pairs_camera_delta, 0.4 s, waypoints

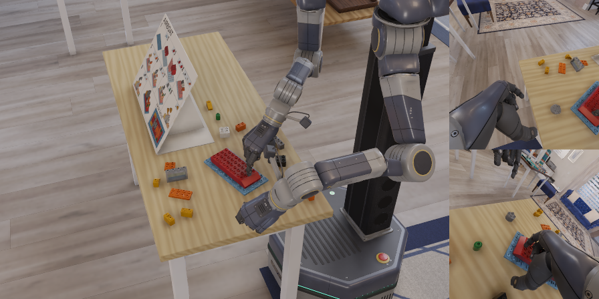R 105 48 1575, 1 77 64, -77 42 -48, 47, tips 15 5 124, 16 90 126, 6 44 74, -10 40 66, -22 39 59. L 81 160 1337, 9 25 96, 88 -48 4, 47, tips 15 -4 124, 15 -89 125, 6 -43 74, -10 -40 66, -21 -39 60. Base. Camera 1111, -2 -75 -66

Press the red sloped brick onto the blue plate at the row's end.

R: position x=+0 y=-6 z=-5 rotation rx=+0.8 ry=+0.5 rz=-0.7 grip=-1 thumb thumb_x=+0 thumb_y=+0 thumb_z=+0 index index_x=-1 index_y=-1 index_z=+0 middle middle_x=+0 middle_y=+0 middle_z=+0 ring ring_x=+0 ring_y=+0 ring_z=-1 little little_x=+0 little_y=+0 little_z=+0 | L: position x=+0 y=-1 z=+0 grip=-1 thumb thumb_x=-1 thumb_y=+0 thumb_z=+0 index index_x=+1 index_y=+1 index_z=+0 middle middle_x=+0 middle_y=+0 middle_z=+0 ring ring_x=+0 ring_y=+0 ring_z=+0 little little_x=+0 little_y=+0 little_z=-1 | base forward=+0 left=+0 turn_left=+0.0
